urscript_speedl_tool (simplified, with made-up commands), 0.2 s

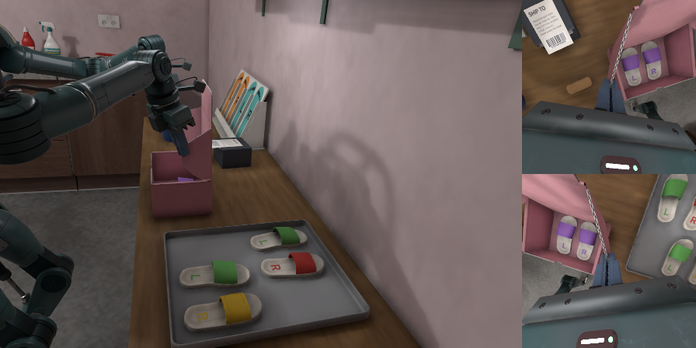R -161 313 795, 24 94 24, 71 0 -70, 2. L -241 313 1076, 33 94 -8, -25 0 -97, 2. Base. Camera 517, 3 41 91, 100 -8 0

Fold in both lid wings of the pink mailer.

right: speedl(in_tool([0.001, -0.084, 0.003, -0.30, 0.04, 0.91]), a=5)
right: rq_move(255)
left: speedl(in_tool([0.005, 0.084, 0.003, 0.33, 0.02, -0.90]), a=5)
left: rq_move(254)
set_base([0.000, 0.000, 0.00])
